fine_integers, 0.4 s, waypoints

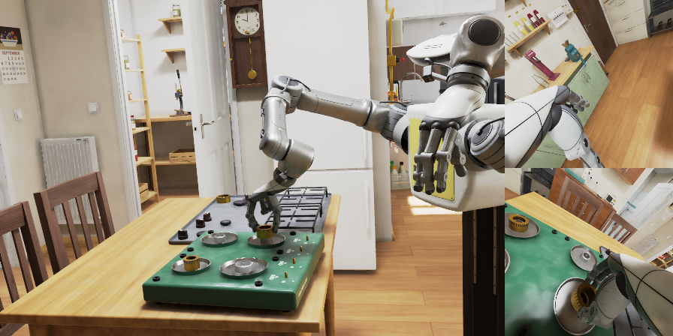R 606 -76 107, 0 0 -100, 68 -73 0, 41, tips 14 22 134, 26 80 135, 6 80 135, -11 46 60. L 472 570 352, 0 -1 -100, -85 -53 0, 104, tips 9 10 133, 25 -112 135, 6 -113 135, -11 -113 131. Base. Camera 960 1299 539, -23 -96 -18, -97 25 -8
60577,-7552,10653,29210,11558,0,4116,1395,2223,13376,2572,7964,13514,627,7954,13530,-1122,4642,6002,47213,56995,35189,27390,-15261,15,10370,877,993,13308,2489,-11246,13485,650,-11256,13531,-1136,-11318,13131,0,0,0

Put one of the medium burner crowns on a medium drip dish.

60506,-7607,9654,29207,11565,-19,2621,1496,5233,12474,2386,6280,13116,621,6457,13034,-1120,4645,5996,47194,56986,35203,27394,-15264,9,10370,877,990,13309,2492,-11246,13485,652,-11255,13531,-1136,-11317,13131,-4,8,0
